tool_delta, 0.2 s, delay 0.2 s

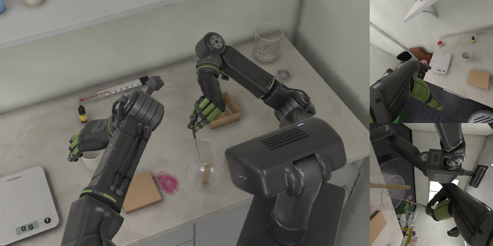R 20 1008 869, -59 54 -60, 63 -16 -76, 0, tips 16 35 125, 17 51 125, 6 45 62, -10 43 56, -22 42 51. L -173 874 671, 0 100 0, 93 0 -37, 96, tips 15 12 123, 21 -106 124, 4 -106 125, -13 -107 122, -28 -104 102. Camera 2148, -1 75 66, 100 1 0

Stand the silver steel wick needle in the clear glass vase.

R533494520500500499501t502512496i501495498m500499501r500499500l500500500 L500500500500500500500
